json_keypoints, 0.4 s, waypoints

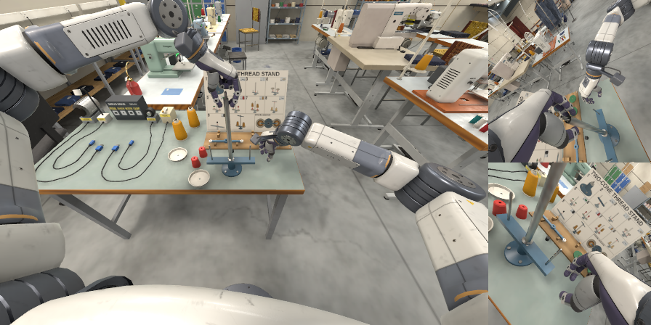R 586 -7 102, 0 0 -100, 90 43 0, 28, tips 15 25 124, 24 69 126, 6 68 125, -10 40 66, -21 39 60. L 577 137 313, 0 1 -100, -45 89 1, 20, tips 15 -29 124, 24 -65 125, 6 -64 126, -10 -41 63, -22 -39 56. Camera 128 12 557, 66 10 -74, 15 -99 0
{"right": {"points": [585.9, -7.3, 221.9, 564.5, -17.8, 101.8, 607.9, 3.0, 101.9], "thumb": [14.9, 25.3, 124.5], "index": [23.8, 68.7, 125.6], "middle": [6.2, 68.1, 125.1], "ring": [-9.7, 39.9, 65.6], "little": [-21.5, 39.0, 59.6]}, "left": {"points": [577.2, 135.5, 433.5, 568.3, 154.6, 313.6, 586.6, 118.6, 313.3], "thumb": [14.9, -29.1, 123.8], "index": [24.0, -65.0, 125.2], "middle": [6.5, -64.2, 125.6], "ring": [-9.8, -40.6, 63.4], "little": [-21.5, -39.0, 55.9]}}

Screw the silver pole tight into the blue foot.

{"right": {"points": [585.8, -7.1, 222.1, 564.2, -17.8, 102.1, 608.1, 3.2, 102.2], "thumb": [14.7, 25.1, 124.4], "index": [23.8, 68.6, 125.6], "middle": [6.2, 68.4, 125.1], "ring": [-9.7, 40.4, 65.4], "little": [-21.3, 39.0, 58.9]}, "left": {"points": [577.3, 136.3, 432.8, 558.5, 142.5, 312.8, 596.8, 129.6, 312.9], "thumb": [14.7, -29.3, 123.8], "index": [24.0, -64.8, 125.2], "middle": [6.5, -64.2, 125.5], "ring": [-9.8, -41.3, 64.4], "little": [-20.5, -37.9, 57.9]}}
